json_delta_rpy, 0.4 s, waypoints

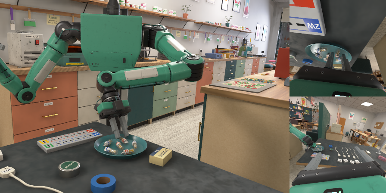R 516 -429 328, 72 69 -7, 67 -65 36, 110. L 652 97 30, 49 34 -80, -58 82 -1, 24. Camera 1452 142 351, -97 4 -22, 3 100 5

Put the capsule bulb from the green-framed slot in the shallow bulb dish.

{"right": {"position": {"x": -0.3, "y": 0.7, "z": 0.4}, "rotation": {"roll": -0.1, "pitch": -0.1, "yaw": 0.0}}, "left": {"position": {"x": -10.7, "y": -7.9, "z": 62.6}, "rotation": {"roll": -0.1, "pitch": -0.1, "yaw": 0.5}}}
